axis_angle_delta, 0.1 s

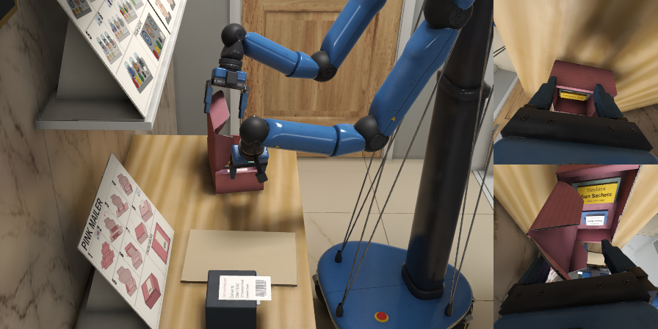R 598 -26 191, 20 50 -84, -97 -1 -24, 94. L 555 129 78, 0 -50 -87, 100 1 0, 70. Base. Camera 795 1629 1061, -13 -83 -53, -99 15 1

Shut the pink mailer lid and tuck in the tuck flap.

right position: -0.7 -0.1 -0.2; rotation: -0.03 0.10 -0.99 0.5
left position: 0.1 -0.1 -1.0; rotation: 0.48 -0.57 0.67 0.1
base: 0.0 0.0 0.0
